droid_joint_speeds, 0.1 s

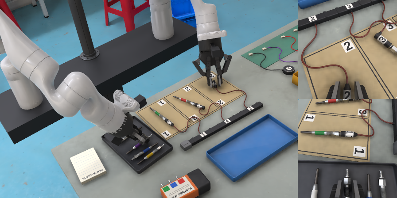R joints -15 53 -31 82 -8 50 95, 595 -160 30, -5 50 -86, 100 9 -1, 14. L joints -1 34 -17 120 8 -1 12, 550 177 28, 42 -25 -87, -51 -86 0, 22. Camera 1265 -492 794, -67 38 -64, 58 80 -14

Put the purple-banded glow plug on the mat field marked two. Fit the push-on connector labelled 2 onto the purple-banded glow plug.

[-0.01, 0.01, 0.00, 0.01, 0.00, -0.01, 0.01, 1.00, 0.05, 0.02, 0.03, 0.01, -0.01, -0.03, -0.01, 1.00]
